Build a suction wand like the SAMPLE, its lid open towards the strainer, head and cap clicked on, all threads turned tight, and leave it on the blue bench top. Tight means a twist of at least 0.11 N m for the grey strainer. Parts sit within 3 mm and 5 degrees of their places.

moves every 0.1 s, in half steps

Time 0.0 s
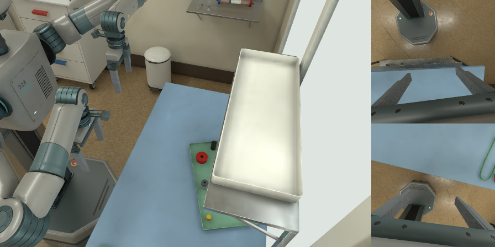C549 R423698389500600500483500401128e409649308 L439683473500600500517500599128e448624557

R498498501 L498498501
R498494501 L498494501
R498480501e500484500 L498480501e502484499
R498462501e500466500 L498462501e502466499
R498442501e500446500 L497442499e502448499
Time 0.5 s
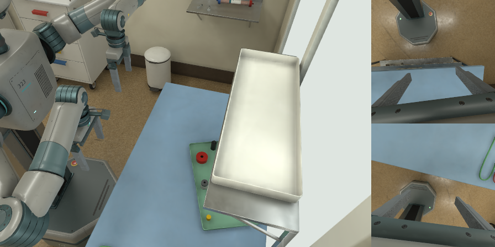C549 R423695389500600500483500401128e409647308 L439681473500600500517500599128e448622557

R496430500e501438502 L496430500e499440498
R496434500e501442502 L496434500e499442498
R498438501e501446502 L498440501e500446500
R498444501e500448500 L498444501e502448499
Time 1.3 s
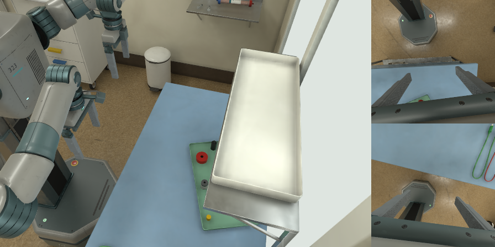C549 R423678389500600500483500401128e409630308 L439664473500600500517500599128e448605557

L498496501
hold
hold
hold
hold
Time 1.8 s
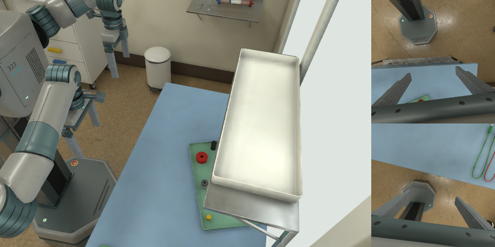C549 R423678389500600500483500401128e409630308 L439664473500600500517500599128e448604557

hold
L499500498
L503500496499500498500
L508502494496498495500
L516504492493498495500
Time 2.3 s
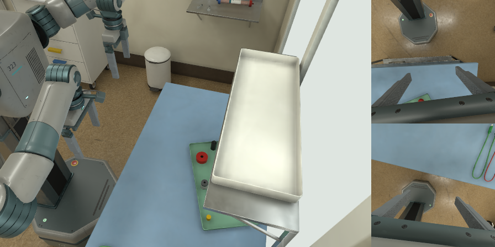C549 R423678389500600500483500401128e409630308 L440664472501600499516501599128e448605556

L523506489492496493500
L532508487489496492500e496510511
L539510484488494488500e495510513
L547510482484494485500e493512517
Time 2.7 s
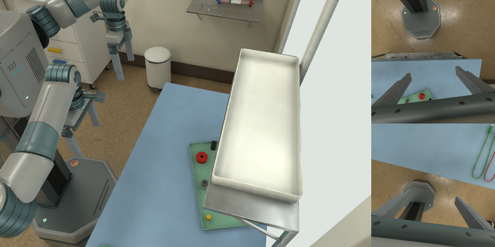C549 R423678389500600500483500401128e409630308 L446666470506600494514506599128e448606558

L553510481483494484500e493514519
L561510479482494482500e494518520
L567510479482494480500e493518523
L575508477480494476500e493522523
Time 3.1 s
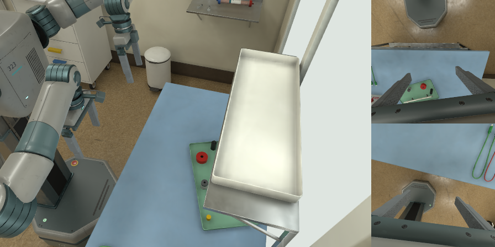C549 R423678389500600500483500401128e409630308 L455668467515598485512514598128e446608561

L583504478478494473500e491522527
L589502482477496471500e488524530
L592500484476496469500e486526531
L596498487477498467500e485526534
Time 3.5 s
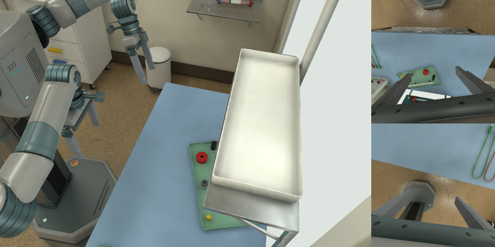C549 R423678389500600500483500401128e409630308 L468669464528593475512522597128e445611565

L600494492476498465500e483526530
L602490495477500462500e483530533
L605486501478500459500e480530536
L602482504481502456500e480530536
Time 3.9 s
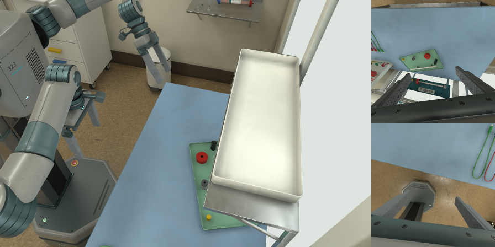C549 R423678389500600500483500401128e409630308 L486668463547580464517532593128e442615571

L600478510482504453500e478534537
L596476514484506452500e476534538
L588474517487510451500e474536539
L580474524489512450500e469532542
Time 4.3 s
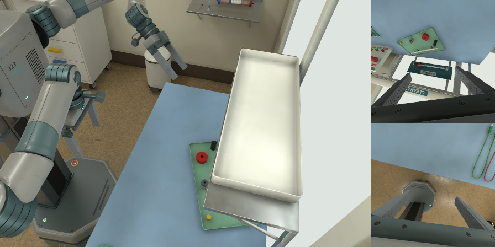C549 R423678389500600500483500401128e409630308 L500665465562565456527534590128e438620577

L569474524493516448500e468532540
L558476528497518448500e467532538
L547478528502520448500e464534542
L533482526505524446500e465532537
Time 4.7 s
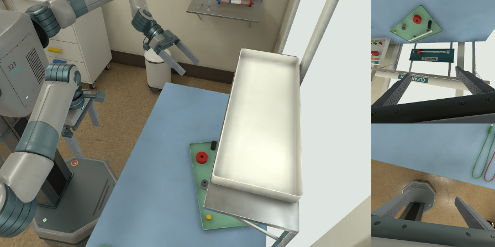C549 R423678389500600500483500401128e409630308 L511661469574543448546524585128e433625583

L518482518512530443500e465534537
L498476501522542434500e465528534
L474464473535556421500
L449448445546568407500
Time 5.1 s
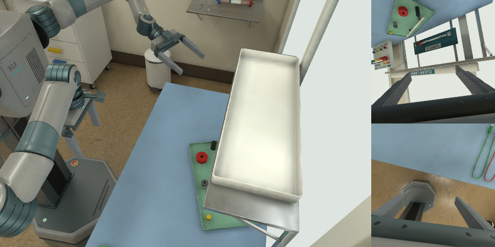C549 R423678389500600500483500401128e409630308 L511657469572523434569493572128e427629589

L428440424555574398500
L415440415557574393500
L405446417555572389500
L399458424553570388500
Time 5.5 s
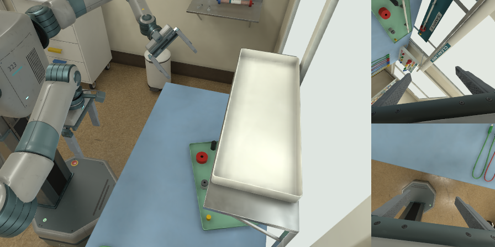C549 R423678389500600500483500401128e409630308 L501649458554512416571441538128e426629589

L395470435550570387500
L393486447549568385500e513512489
L393500458546568383500e512508492
L394514469541566383500e513504489
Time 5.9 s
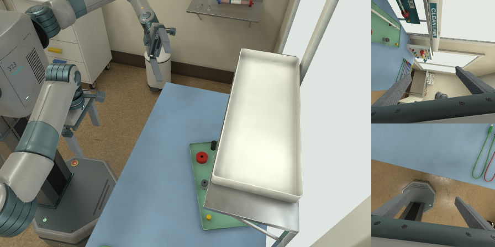C549 R423678389500600500483500401128e409630308 L483646448523513404519402491128e428630588

L397526481539568383500e513502489
L405538492537568387500
L416548505536570390500
L426560516535570392500
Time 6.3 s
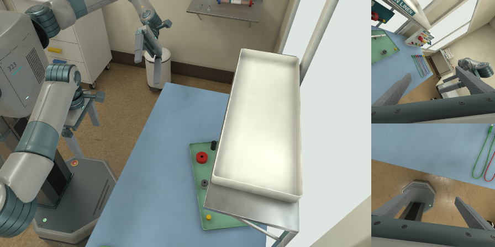C549 R423678389500600500483500401128e409630308 L468652447499527404453415477128e429630587

L435566527534570395500
L447570537531570398500
L458572547531572403500
L469574555530572410500
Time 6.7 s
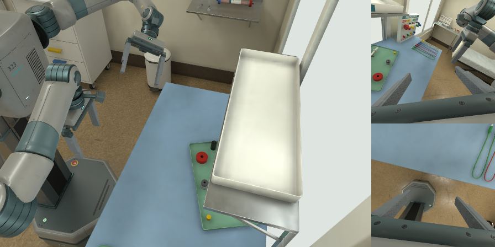C549 R423678389500600500483500401128e409630308 L460663452485548414410457492128e430632586

L480572561530572415500
L490570567531570421500
L499566572531570425500
L507560574531570432500
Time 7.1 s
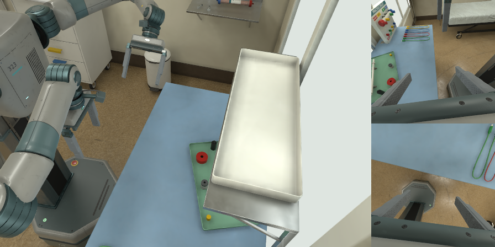C549 R423678389500600500483500401128e409630308 L459675463480569430403498525128e432632585

L513556578531568436500
L520548579532566442500
L524542582530564448500e509498491
L527536580531560454500e511506490
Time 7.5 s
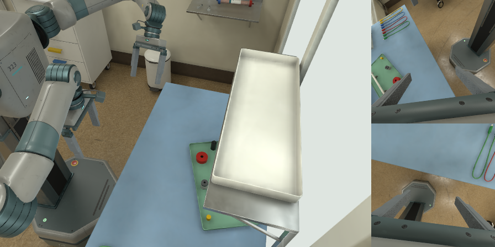C549 R423678389500600500483500401128e409630308 L462682475483585450421519559128e433631584

L529530579531558458500
L530524576531554463500
L529518575531550467500
L529512570529546473500e509500491
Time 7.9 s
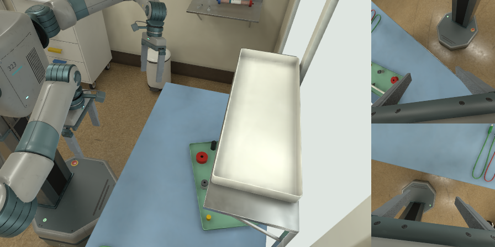C549 R423678389500600500483500401128e409630308 L467687487489594469447521582128e434631583

L528508567529544477500e511506490
L526506563526540481500
L526502559525536483500
L522500554523532484500
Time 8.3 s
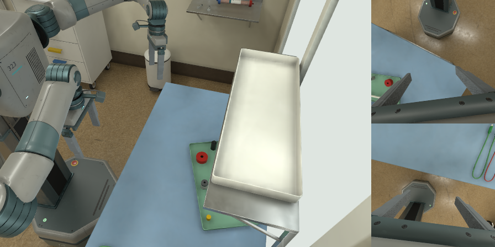C549 R423678389500600500483500401128e409630308 L471688497494599484468513594128e435631582

L519496549521528488500e507502492
L515496541519526489500e507504492
L515496535516522492500e506506495
L512496530514518493500e507502492
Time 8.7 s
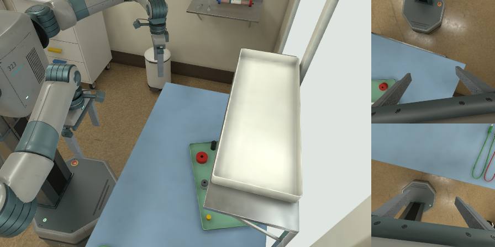C549 R423678389500600500483500401128e409630308 L474688504498600495482505598128e435631582

L509494524511514495500e505500496
L505496520509510496500e505502493
L503494512
L501496506504504498500
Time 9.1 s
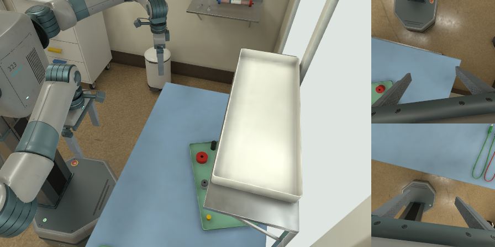C549 R423678389500600500483500401128e409630308 L476687507500600499487501599128e435631581

hold
L498498501
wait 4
L495498498
L495496498
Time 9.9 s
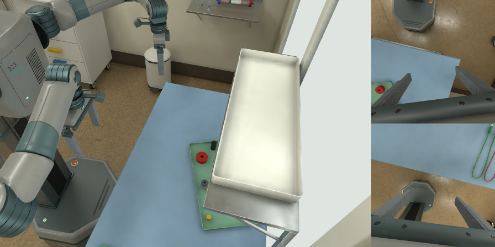C549 R423678389500600500483500401128e409630308 L476687507500600500488500599128e435631581

hold
hold
hold
hold
B504499498
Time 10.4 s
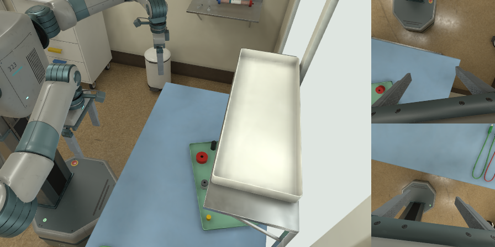C549 R423678389500600500483500401128e409630308 L476687507500600500488500599128e435631581

B514497491
B527494483
B538491476
B544490473
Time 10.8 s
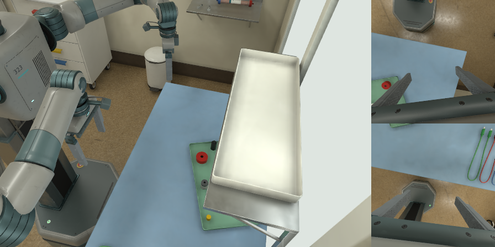C549 R430678380500600500478500402128e412630301 L489687495500600499493501600128e449631573

B544490473
B537492477
B525494485
B511497493
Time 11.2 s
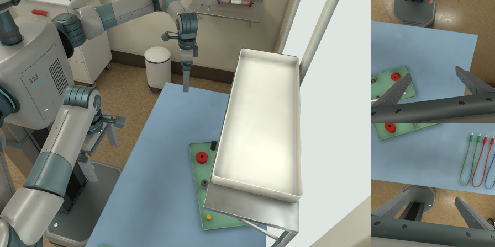C549 R440679368500600500473500404128e416630290 L505687480499600500499500600128e471631559

hold
hold
hold
hold
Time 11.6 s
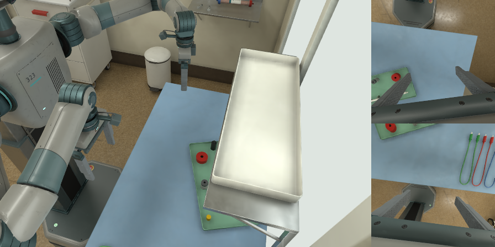C549 R438678369500600500473500404128e416630290 L503686481500600500499500600128e472631559

hold
hold
hold
hold
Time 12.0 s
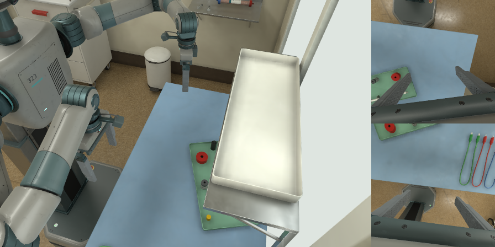C549 R439678368500600500472500404128e416630290 L505687480500600500499500600128e472631558

hold
hold
hold
hold
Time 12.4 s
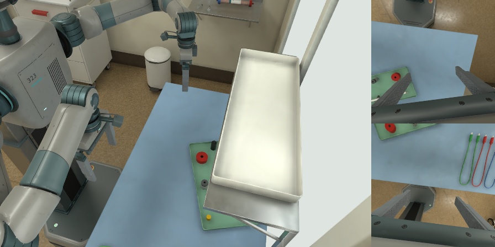C549 R439678369500600500472500404128e416630290 L504687480500600500499500600128e472631559

hold
R515508513500496500460e513494509 L509498500499500494460
R535520527499494498460e530492521 L523500502496500487460
R565536547501490497460e554502543 L542504504493500477460
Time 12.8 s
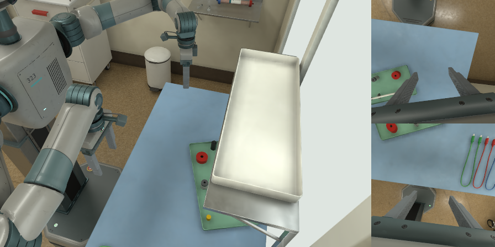C549 R442680371500600500474500403088e418629291 L506687480504600499499501600074e472631559

R585548561500486496474e572520557 L557506508492500469460
R598556570500482496500e579532566 L566508508492500464460
R604560574500482496500 L568506507491500462474
R604564574499482494500 L558506505491502467500
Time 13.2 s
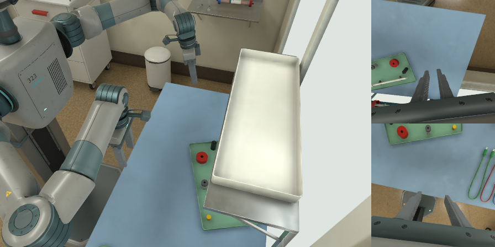C549 R457689382501600500483500401066e429633300 L517689482522597494500506600022e469633562

R607560575499482494500 L546500502493502472500
R605560576501482493500 L527498500
R605562576501482493500 L511498499497500490500
R604562574501482493500
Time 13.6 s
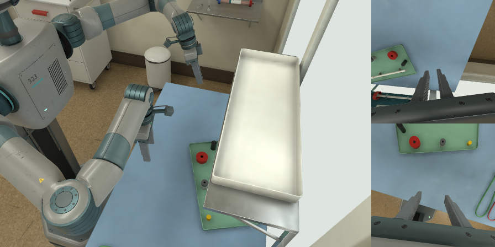C549 R474699393503600500493500400066e441639313 L521689482531595492501508600022e467635565

R606562573501482493500 L499498498
R606560573499482494500
R607560575500482496500
R605560576501482493500
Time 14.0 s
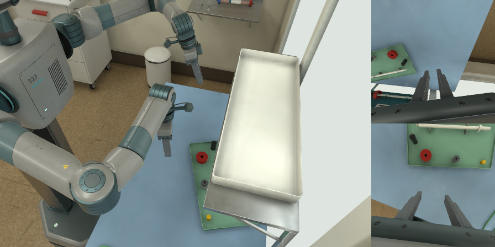C549 R491708405505600500503500400066e449645327 L522689482531595491501509600022e467635565

R606562573501482493500
R606564569501482493500
R607568562499484494500
R608576544500486496500
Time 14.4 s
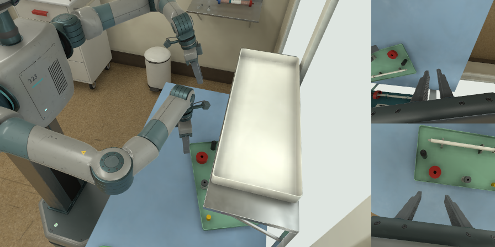C549 R508719416507600501512500401066e456650342 L522689482531595491501509600022e467635565

R604582528502490495500
R589578506
R571562495
R542540491
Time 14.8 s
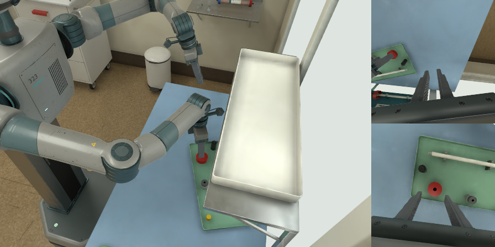C549 R522731418508600501515500401066e458656354 L522689482531595491501509600022e467635565

hold
R505506496499500498500
hold
hold
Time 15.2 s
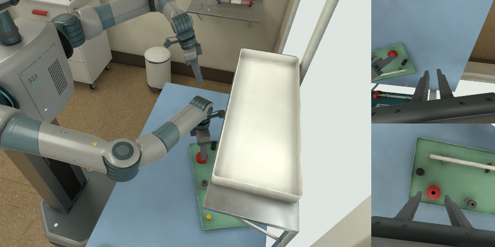C549 R524732418509600501515500401066e458657356 L522689482531595491501509600022e467635565

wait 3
R496496497
R495496498
hold
hold
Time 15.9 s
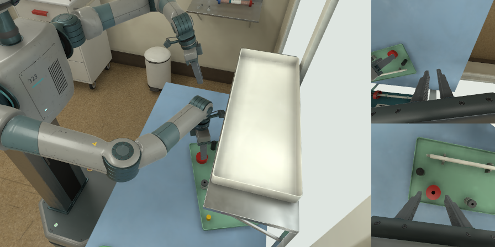C549 R523732418509600501515500401066e458657356 L522689482531595491501509600022e467635565

hold
R499510498
R499524498
R502546499
R502558499
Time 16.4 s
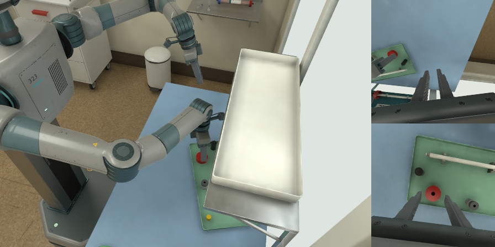C549 R524737418509600501515500401066e458658356 L522689482531595491501509600022e467635565

R502558499
R502548499
R500534500
R501522497
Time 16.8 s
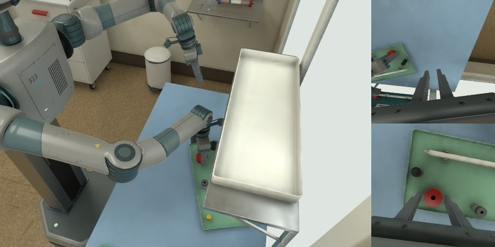C549 R524744418508600501515500401066e457663359 L522689482531595491501509600022e467635565

R499512498
hold
hold
hold
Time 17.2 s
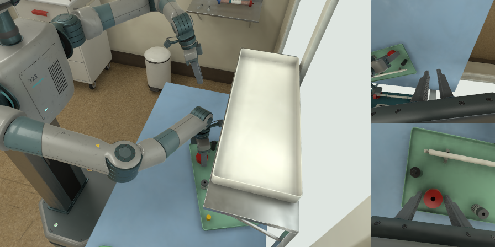C549 R525746418509600501515500401066e457664359 L522689482531595491501509600022e467635565

R497498499502500499480
hold
hold
hold
R496498497500500500495
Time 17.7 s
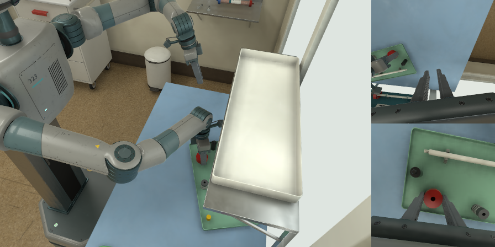C549 R525746418509600502515500401051e457664359 L522689482531595491501509600022e467635565

hold
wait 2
R485480496
R474462492 L496498497
R456434481 L498502483497492499500
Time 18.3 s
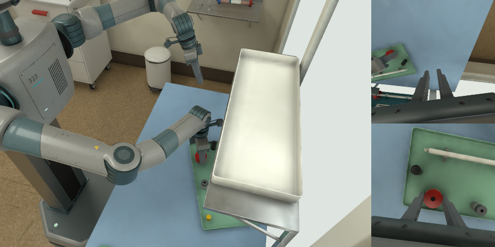C549 R523743417509600502515500401051e457663357 L522689482531595491501509600022e467635565

R444416467 L499508465494484496500
R436404442 L501518442489472496500
R433404421 L502526426484464494500e539512452
R433406408 L505530413481458493500e547516440
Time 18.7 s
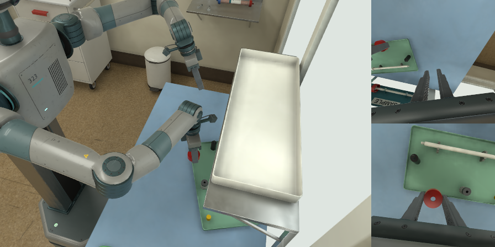C549 R515731410510599502515500401051e455656343 L522691475534594491489513599022e471637561

R433410401 L506530411481456493500e547522435
R434410399e456454395 L505530409481456493500e548530428
R434408399 L505530409481456493500e549532421
R434410399 L505532409480456492500
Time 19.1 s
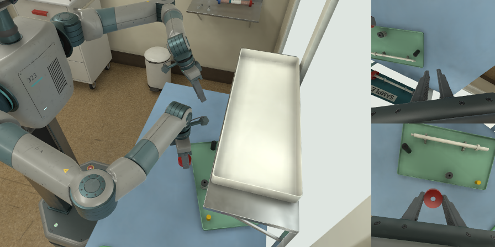C549 R504715393510600502515500401051e448648325 L524697460540591491464525590022e478640550

R434410399 L505530409480454492500
R435410398 L503530410479454493500
R435410398 L503530410479454493500
R434410396 L503530410480456492500
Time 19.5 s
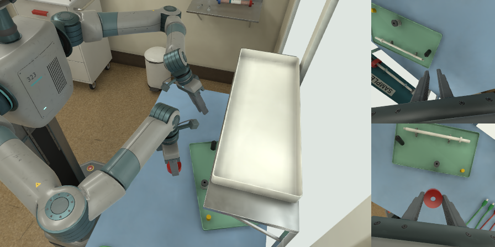C549 R494701378510600502515500401051e438640310 L525702446546589491445536575022e484646538

R434408399 L504532412481456493500
R434410399 L506532411481456493500
R434410399 L506532411481454493500
R436410400 L504530412480454492500
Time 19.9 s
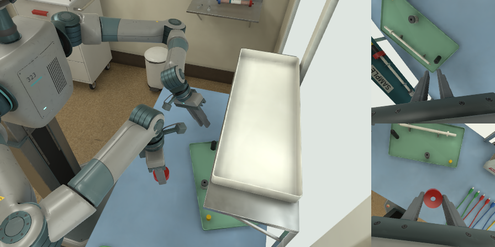C549 R484688361509600502515501401051e426633297 L526708432550586495430544556022e489653522

R434410401 L504530412480454492500
R434410401 L503530414480456492500
R436412404 L505530413480456492500
R444424416 L506532415480456492500
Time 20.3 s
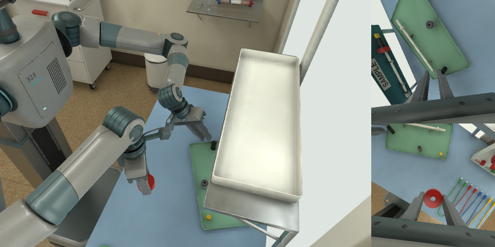C549 R475674346509600502515501401051e412627287 L527713418554584499421552532022e491660506

R455440435 L507532412480456492500e499536392
R472462460 L513538412479456493500e500516389
L525540408480456492500e495510385
R496490495 L544546408481458493500e488514384
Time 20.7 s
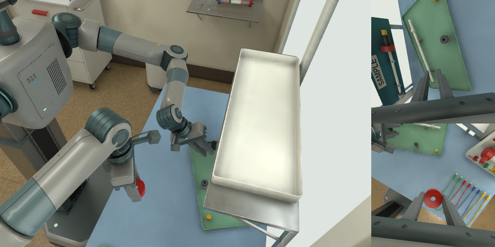C549 R470668339509600502515501401051e404625283 L530719403557582504418557507022e491664488

L561554411484464494500
L582560421488474497500
L595558434492484497500
L592550451
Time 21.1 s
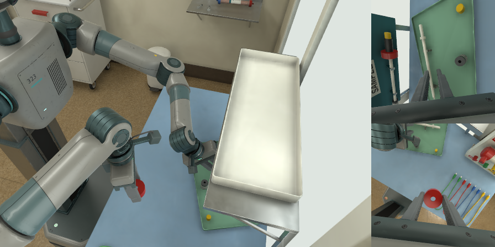C549 R470668338509600502515500401051e404625283 L543728391557582508419558491022e488667471

L577538467
L549524483
hold
hold
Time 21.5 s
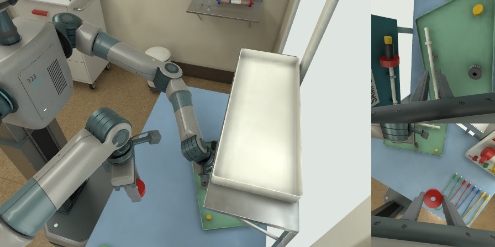C549 R470668339509600502515501401051e404625283 L551733387558581508419558490022e486668463

L502498504499502498500
hold
L499498503
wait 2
R498498505 L499498503
L500498504
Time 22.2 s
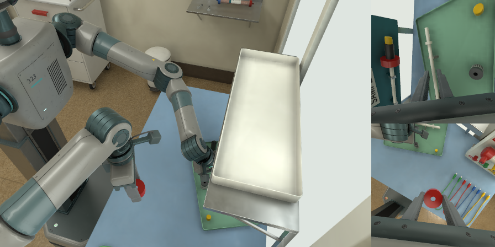C549 R470668339509600502515501401051e404625283 L551733387558581507420559491022e486668463

R499498507
hold
hold
hold
